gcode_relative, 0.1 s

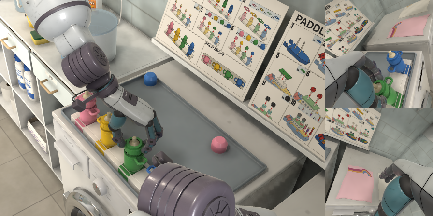R 769 -377 304, 1 0 -100, 100 0 1, 119, tips 21 -14 152, 30 130 154, 6 130 154. L 702 82 122, 0 1 -100, -95 31 0, 41, tips 20 -27 153, 34 -88 155, 9 -89 154. Camera 531 -653 912, 23 71 -66, 96 -26 6

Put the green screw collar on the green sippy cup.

T1 G91 G1 X0.1 Y0.1 Z0.0
T2 G91 G1 X0.0 Y0.1 Z0.0 A0.1 B-0.1 C-4.8 S26.4
